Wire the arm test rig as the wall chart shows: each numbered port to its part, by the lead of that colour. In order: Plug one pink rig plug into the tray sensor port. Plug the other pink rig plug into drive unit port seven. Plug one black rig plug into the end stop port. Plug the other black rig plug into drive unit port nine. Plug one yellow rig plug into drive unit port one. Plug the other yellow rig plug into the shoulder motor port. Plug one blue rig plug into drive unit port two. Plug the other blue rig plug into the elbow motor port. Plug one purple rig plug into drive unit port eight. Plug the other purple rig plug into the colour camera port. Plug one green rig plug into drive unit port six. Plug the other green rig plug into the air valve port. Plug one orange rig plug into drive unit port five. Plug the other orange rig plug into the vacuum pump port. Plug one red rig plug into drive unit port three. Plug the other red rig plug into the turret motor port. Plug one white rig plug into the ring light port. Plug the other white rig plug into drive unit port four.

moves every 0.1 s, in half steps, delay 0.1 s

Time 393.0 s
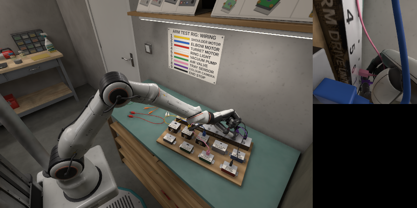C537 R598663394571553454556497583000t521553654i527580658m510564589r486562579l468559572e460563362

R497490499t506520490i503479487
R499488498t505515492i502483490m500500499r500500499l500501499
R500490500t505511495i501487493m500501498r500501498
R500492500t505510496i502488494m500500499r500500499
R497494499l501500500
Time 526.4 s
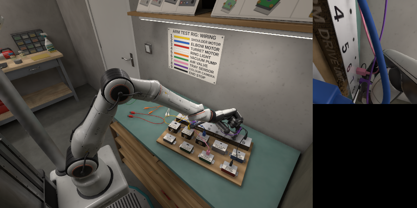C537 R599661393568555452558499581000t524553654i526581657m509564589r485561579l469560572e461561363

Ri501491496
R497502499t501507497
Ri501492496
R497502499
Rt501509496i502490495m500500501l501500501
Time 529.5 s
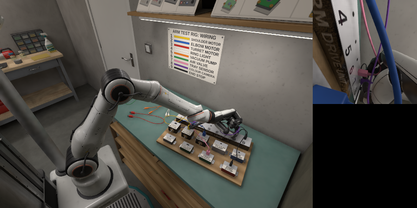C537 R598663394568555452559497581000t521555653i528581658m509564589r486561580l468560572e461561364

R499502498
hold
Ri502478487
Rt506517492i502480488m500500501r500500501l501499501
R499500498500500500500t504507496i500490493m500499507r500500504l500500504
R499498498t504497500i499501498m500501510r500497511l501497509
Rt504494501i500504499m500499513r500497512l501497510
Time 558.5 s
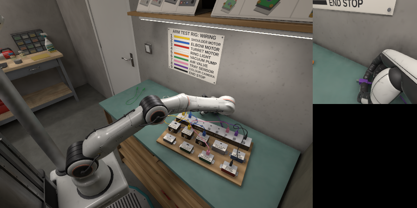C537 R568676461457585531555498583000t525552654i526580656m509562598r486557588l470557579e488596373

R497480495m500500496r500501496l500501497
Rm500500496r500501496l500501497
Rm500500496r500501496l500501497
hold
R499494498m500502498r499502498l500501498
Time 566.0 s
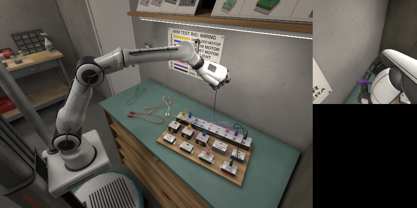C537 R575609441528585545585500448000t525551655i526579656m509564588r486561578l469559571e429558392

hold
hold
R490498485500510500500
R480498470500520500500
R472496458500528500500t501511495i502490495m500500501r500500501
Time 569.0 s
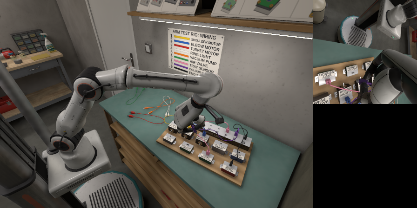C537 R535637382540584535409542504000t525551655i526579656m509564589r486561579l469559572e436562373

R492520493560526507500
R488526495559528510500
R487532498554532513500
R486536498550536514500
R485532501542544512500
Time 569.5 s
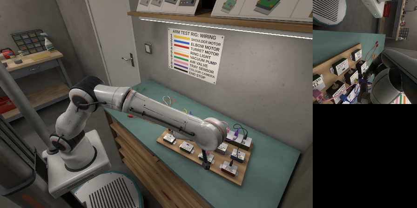C537 R533644382547563562414519547000t525551655i526579656m509564589r486561579l469559572e437565360

R484524504531552508500
R484512508520558503500
R487506509512562501500
R489500510506566499500
R491498509502564499500
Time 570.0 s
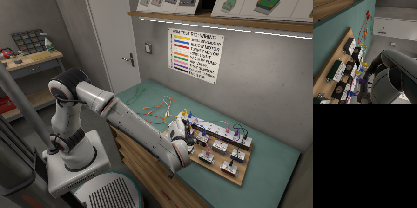C537 R532649383573553543449500586000t525551655i526579656m509564589r486561580l469559572e425557360

R491498509500564500500
R492498511502564499500
R491498509502558499500
R493498508502552499500
R497498506504546498500
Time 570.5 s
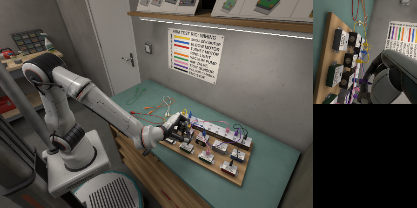C537 R532649384585553497504498600000t525551655i526579656m509564589r486561580l469559572e403546371

R496498505505540497500
R496498505507536496500
R498498505507532496500
R500502504507532496500
R499508503509530495500
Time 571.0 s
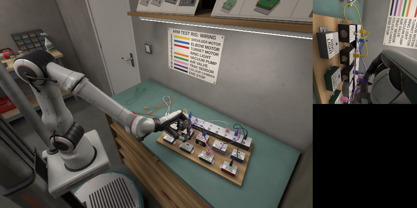C537 R532649384580553471539492592000t525551655i526579656m509564589r486561580l469559572e394544376

R497514504509528495500
R498534501505520497500
R497548499501510497500
R499546498499504498500
R499530498
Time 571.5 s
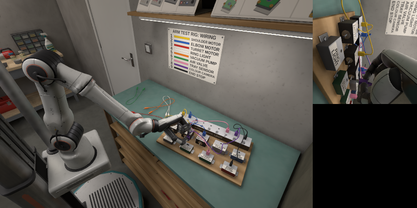C537 R531657384575553460555486583000t525551655i526579656m509564589r486561580l469559572e399545377

R498514501
Rt501517491i503484491m500500499r500501499
Rt500513494i502488494m500501498r500501498l500501499
R499498498t500510496i502491496
Ri502491495
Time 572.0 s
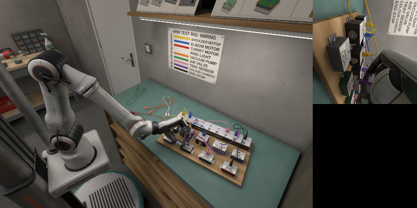C537 R531660384575553460555486583000t525551655i526579656m509565588r486562578l468560571e403546377

Rm500499501r499500500l501500501
R500502500
R502506499
R502508499
R500508500500502500500
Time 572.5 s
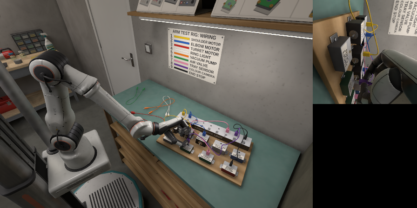C537 R532661384575553460555486583000t525551655i526579656m509564588r485562579l468560572e404546377

R500508500498502501500
R500508500
R500506500
R500504500
R498504501
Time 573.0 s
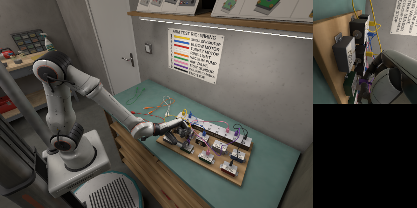C537 R532663384574553459555487582000t525551655i526579656m509564588r485562579l468560572e406547378

R497504499
R497506499
R499506498t501512494i502489494m500500501l501499501
R499506498t502514493i503487493
Rt503516492i503485491
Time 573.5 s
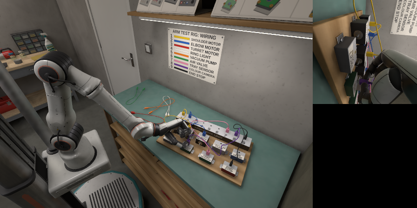C537 R532664384574553459555486582000t524552654i526579656m509564589r485562579l468560572e407547378

Rt503518491i503483490
R500500500t503520489i502481488
R500498500
hold
hold
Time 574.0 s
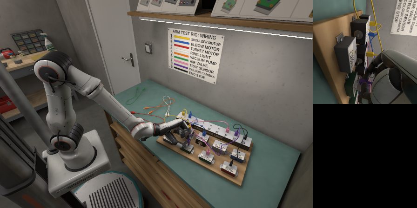C537 R532664384574553459555487582000t524552654i527579656m509564589r485562579l468559572e407547378

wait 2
Rt503519490i502482489m500500499
R498498501t502515493i501486492m500501497r500501498l500501498
R496498502t502510496i500490495
Rt502509496i501491495m500501499l500501499
R498502501m500500501r500500501l501500501
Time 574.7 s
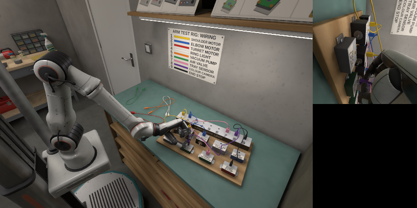C537 R532664384574553459555487582000t524552655i526579656m509565586r485562577l468560570e407547378

R500504500
R500504500t503510496i502490495m500499502l501499501
R499506498t503513495i502488494l501499501
Rt503515493i502486492
R497508499t504517492i503484491
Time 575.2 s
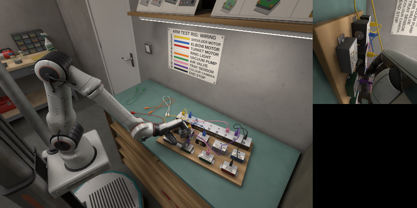C537 R532665384574553459555486582000t524552654i526579656m509564589r485562579l468560572e407547378

R499510498t504519491i504482490
Rt504521489i504481488
hold
hold
hold
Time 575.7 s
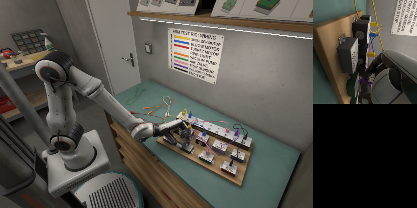C537 R532665384574553459555486582000t524552654i527579656m509564589r485562579l468559572e408547378

R497510499
hold
R497512499
R498512496
R498514496
hold
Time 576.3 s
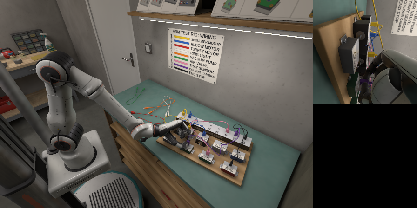C537 R532666384574553459555486582000t523552654i527580656m509564589r485562579l468559572e408548378

R496514497t506520490i503480488
R496516497
R498518496
hold
hold
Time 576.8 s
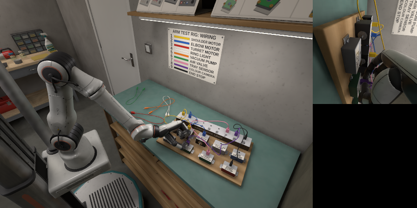C537 R532667384574553459555486582000t523552654i528579656m509564589r485562579l468559572e409548378

hold
hold
R497504499t504512495i501487493
R497498499t501502499i500498499
Rt500499500i500501500
R499498498t500498500
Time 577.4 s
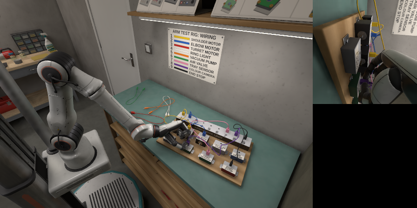C537 R532667384574553459555486582000t523552654i527580656m509564589r485562579l468559572e409548378

Rt500498500i500502500
R498496501t500497500i500502500
R488486506t500493500i499508500m500499505r500498503l501498503
R475470513t501495500i498507499m500498510r500499505l501498505
R473448514i498505500m500497511r500498506l501497508
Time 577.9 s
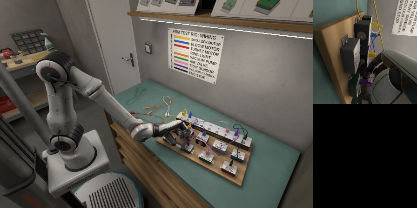C537 R531665384574553459555487582005t523548654i527584657m509564590r486561580l469559573e407547378

R477428512m500499510r501495506l501498507
R484416508m500500506r500497506l501499503
R491412505i499500500m500501504r500498505l501500502
R498422501l501500503
R500438500r500500503
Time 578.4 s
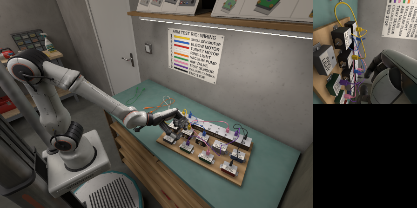C537 R525646387574553459555487582010t524544654i525589657m509562604r486557590l469556581e385544377

R500454500r500500503l500500503
R499468498r500501502
R499482498m500500501
hold
R500500500
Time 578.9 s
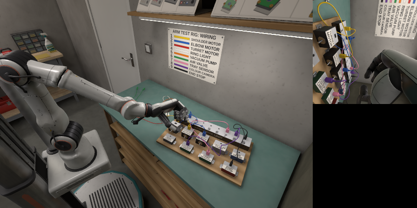C537 R525635387574553458556487582010t524544654i525590657m509562605r486557593l469556585e376544376

hold
R498500501500498500500
R494496510495492498500t501502500i501497499m500500499r500500499l501500499
R490494519488486495500t500501501i500498500m499500500r500500501l501500500
R482492530483480493500t501503500i501497499m500500499r500500499l501500499
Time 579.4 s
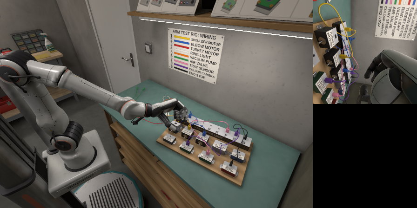C537 R525635388575552460553488584009t524545654i525589656m509562605r486557593l470556585e375544376

R477490539478474491500t500500501i499500500m500500501r500500501l500500501
R472488546472468490500t500499500
R468486555467462488500
R464484561464458487500
R464482561463456485500
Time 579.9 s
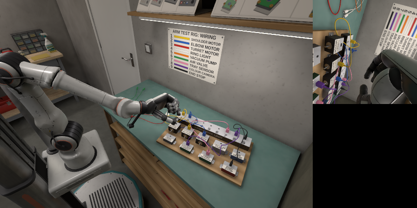C537 R519631400589535471529506596008t524545655i525588656m509561605r486557594l470556585e369545375

R465484563463454485500l500500499
R467486562463452485500
R469490561463452485500
R468496560464454487500
R469500561462454488500l501500500
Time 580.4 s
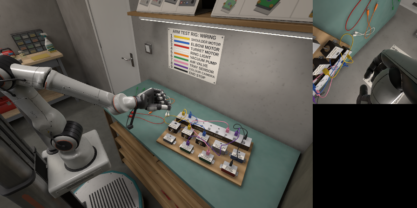C537 R510626418599516502492539592008t524545655i525588656m509561605r486557594l469556584e362546373

R469500561462454488500
R472502559462454488500
R472500559462452488500
R474500559462452488500
R474498559464454487500
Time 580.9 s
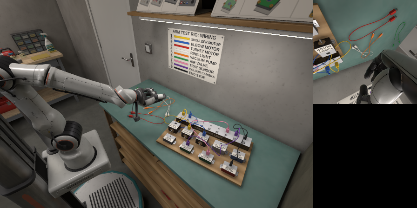C537 R501625437591511540465571561008t524545655i525588656m509561605r486557594l470556584e363546372

R476498558463454485500
R477498555463454485500
R478498554465456484500
R478496557464456483500
R479494558463456481500
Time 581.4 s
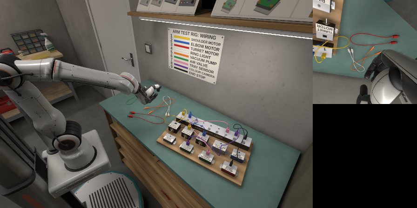C537 R493626454569519570461591515008t524545655i525588656m509561605r486557594l470556584e369545371

R478496557463456481500
R478496557465456480500
R478494557466458477500
R478496557465458476500
R477494559465458476500
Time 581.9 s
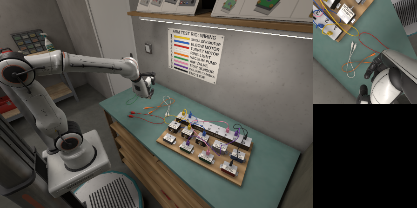C537 R485625471541535584484594469008t524545655i525588656m509561605r486557594l470556584e377544373

R475494560466460473500
R476496558467462472500
R474496559466462470500
R475494560468462469500
R473494561469462466500
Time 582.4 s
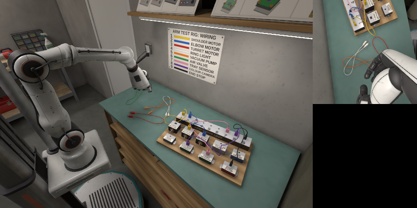C537 R477625487520556580526576440008t524545655i525588656m509561605r486557594l470556584e385544379

R471496562469462466500
R471496562471466466500
R471500562469466462500
R471510558469466462500
R474522554469468462500
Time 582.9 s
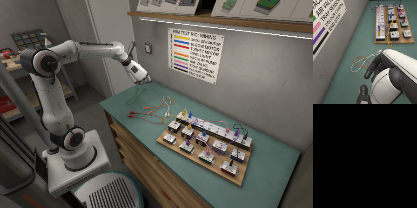C537 R469625504516574566568540438008t524545655i525588656m509561605r486557594l470556584e389545390

R474538554467468463500
R472552555468470465500
R471572560478478475500
R466588569489488488500
R464594570495496496500
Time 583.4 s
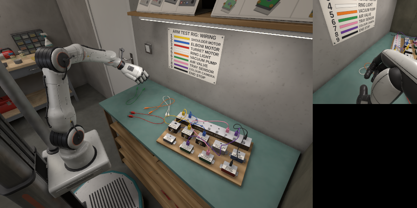C537 R462638520525584548589499455008t524545655i525588656m509561605r486557594l470556584e390549407

R468586564
R474578554
R477572543
R484564526
R492554511
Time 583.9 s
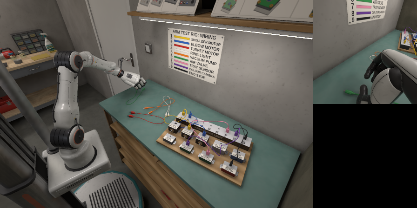C537 R453661537526585546590496457008t524545655i525588656m509561605r486557594l470556584e391561428

R498540501
R501526497
R500512496
hold
hold
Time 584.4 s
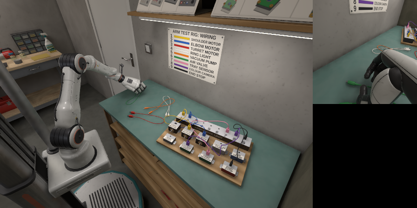C537 R452671539525585546590496457008t524545655i525588656m509561605r486557594l470556584e391565433

R501498497
hold
hold
R500498496
R502498495
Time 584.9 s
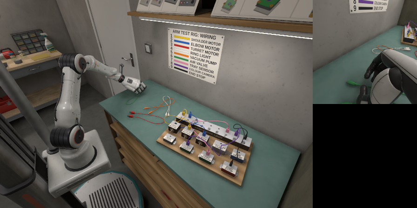C537 R452671539525585546590497457008t524545655i525588656m509561605r486557594l470556584e391565433

hold
hold
hold
R505506509500498500500t500502500i500499500
R512516519500494500500t501506498i501495498m500500497r500500497l500500498
R514524522502494499500t500502499i500498499m500501500r500500499l500499500
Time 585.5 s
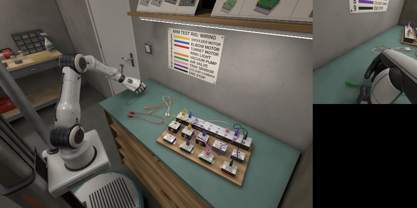C537 R453672540525585547591497458008t524545655i525588656m509561605r486557594l470556584e392565434

R514522522502494499500t501506498i501494498m500500497r500500497l500500498
R510518520t500499501i500500501m500500502r500500501l500500501
R509512513502496499500t500503499i500496499m500500498r500501498l500501498
R506508512t499497502i499503502m500500502r500500502l500500502
R506506512
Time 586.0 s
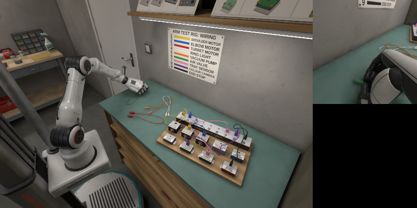C537 R456678546523585548592497462001t525550654i526584655m509561604r486557592l469556583e394570439

R506502511t500497501
R504502507i500501500
Rl501500500
Rt500499501
Rt500498501
